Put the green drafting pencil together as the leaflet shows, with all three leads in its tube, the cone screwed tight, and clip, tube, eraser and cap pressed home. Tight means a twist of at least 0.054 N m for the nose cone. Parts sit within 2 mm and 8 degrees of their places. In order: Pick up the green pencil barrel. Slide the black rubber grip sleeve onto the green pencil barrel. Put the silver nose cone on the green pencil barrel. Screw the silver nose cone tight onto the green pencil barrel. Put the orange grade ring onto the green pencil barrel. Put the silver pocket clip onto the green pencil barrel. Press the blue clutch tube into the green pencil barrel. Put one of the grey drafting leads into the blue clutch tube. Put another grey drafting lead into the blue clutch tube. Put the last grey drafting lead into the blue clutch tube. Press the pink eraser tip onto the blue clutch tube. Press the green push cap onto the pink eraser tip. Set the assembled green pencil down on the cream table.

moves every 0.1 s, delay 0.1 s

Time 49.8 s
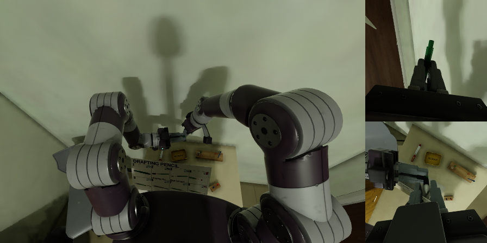C551 R509640344474594522570503571020e543543280 L506654347595522524482474595012e452575318

R500499498515447488500
R501499499515447488500
R501499499515447488500
R501499499515447488500
R501500499514447487500
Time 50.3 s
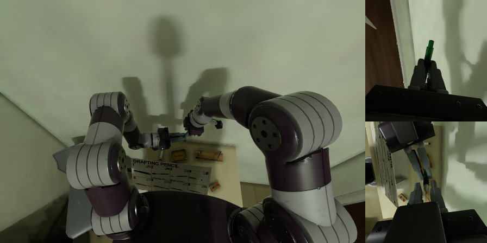C551 R509640344474594522477471593020e543544279 L506654347595522524482474595012e452575318

R500500499514447487500
R500499499514448488500
R501499498513454490500
R501499498510464492500
R501499499506479496500
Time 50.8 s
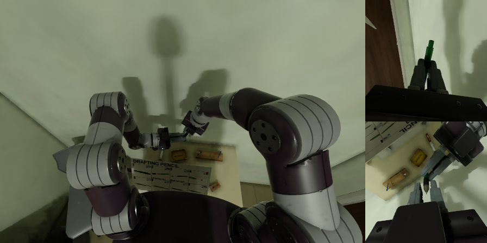C551 R509640344474594522409469528020e543545279 L506654347595522524482474595012e452575318

R500499499502493499489
hold
hold
hold
R501499499500502500497
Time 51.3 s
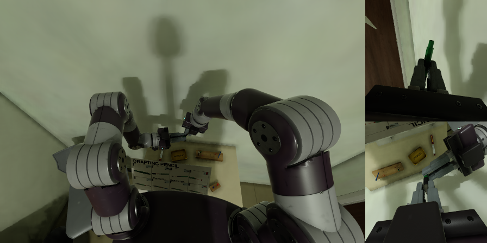C551 R509640344474594522406470517011e543545279 L506654347595522524482474595012e452575318

R501499499496514503500
R501499499492529507500
R500499499489541510500
R500499499487549511500
R500499499486553512500
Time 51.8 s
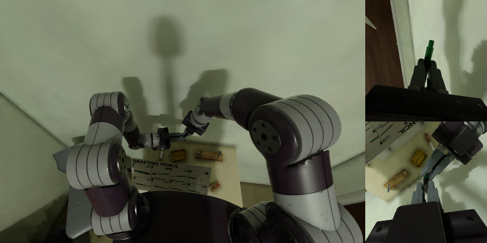C551 R509640344474594522428466561011e543545279 L506654347595522524482474595012e452575318

R500499498486553512500
R501499499486553512500
R501499499486553512500
R501499499486553513500
R500499499486553513500
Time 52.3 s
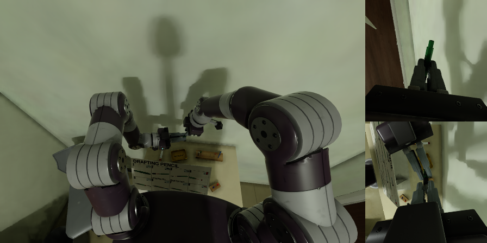C551 R509640344474594522520483596011e543544280 L506654347595522524482474595012e452575318

R500499499485554512500
R500499499485553512500
R500499499486553513500
R501499499486553513500
R501499499486553512500
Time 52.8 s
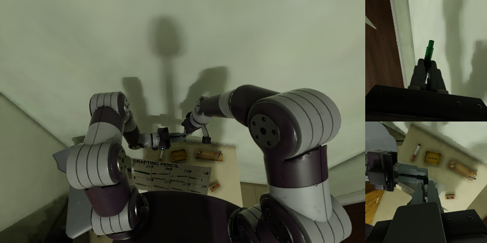C551 R509640344474594522592517535011e543543280 L506654347595522524482474595012e452575318

R500499499486554512500
R500499499486554513500
R500499499486553513500
R501499499486553512500
R500499499486553512500
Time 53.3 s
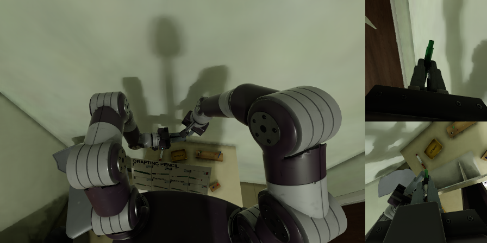C551 R509640344474594522571534438011e543542281 L506654347595522524482474595012e452575318

R500499499486553513500
R500499499486553513500
R501499499486553512500
R501499499486554512500
R500500499486554512500
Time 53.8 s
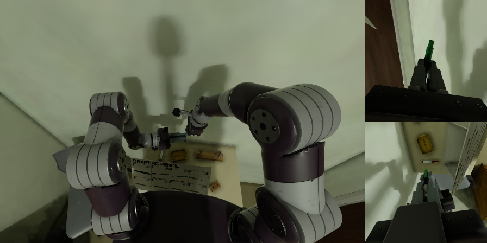C551 R509640344475594522478516404011e542542281 L506654347595522524482474595012e452575318

R500499499487552512500
R500499499489545511500
R501499499491536509500
R501499499494521505500
hold
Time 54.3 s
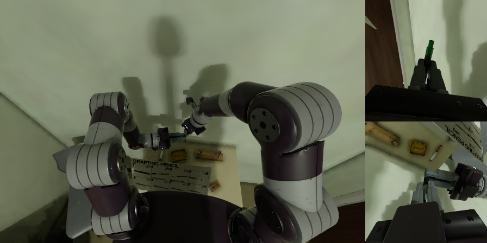C551 R509640344474594522414488450011e542541282 L506654347594522524482474595012e452575318

R500500499500501500500
hold
hold
R501499498501500500509
hold
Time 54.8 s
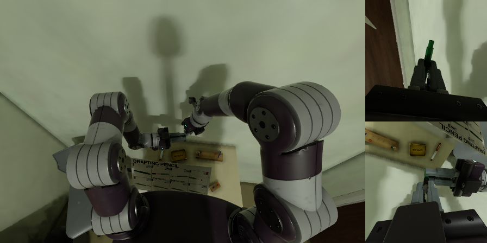C551 R509640344474594522413487452020e542541281 L506654347595522524482474595012e452575318

hold
hold
R500499499500497499500
R500499499503485497500
R500500499508472494500
R501500499512459491500
